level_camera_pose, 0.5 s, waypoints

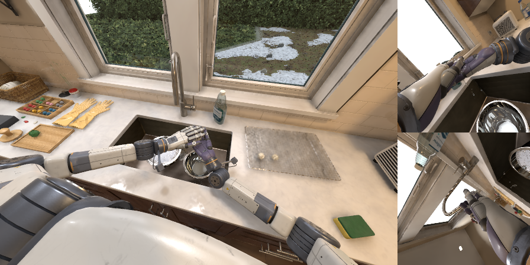R 12 423 400, -23 -88 41, -42 47 77, 29, tips 56 104 74, 27 143 97, 4 154 102, -18 144 99, -40 123 85. L -34 534 384, 53 80 28, -71 60 -38, 30, tips 55 -104 74, 28 -143 98, 4 -155 100, -17 -145 97, -40 -123 85. Base. Head 22 48. Camera 1548, 0 74 67, 100 0 0
R503606350477412541458547577029t500500500i500500500m500500500r500500500l500500500 L491634346553580528429560462030t500500500i500500500m500500500r500500500l500500500 B500500500 E500500

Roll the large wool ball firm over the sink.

R503605350478412541458547577029r500502496 L499635339552581528429559461028i499499499m500503503r499500500
